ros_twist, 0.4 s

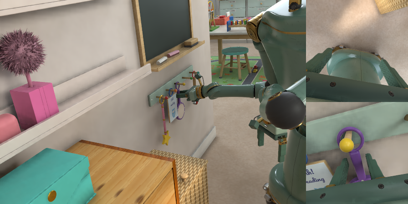R 452 -593 579, 69 -70 -18, -71 -71 1, 40. L 330 59 550, 0 0 -100, 0 -100 0, 110. Camera 923 891 1167, -20 -91 -37, -96 26 -12

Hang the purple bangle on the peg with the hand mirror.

right_twist: {linear: {x: -0.081, y: 0.087, z: 0.018}, angular: {x: -0.01, y: -0.02, z: 0.00}}
right_gripper: {position: 0.044}
left_twist: {linear: {x: 0.000, y: 0.000, z: 0.000}, angular: {x: 0.00, y: 0.00, z: 0.00}}
left_gripper: {position: 0.110}
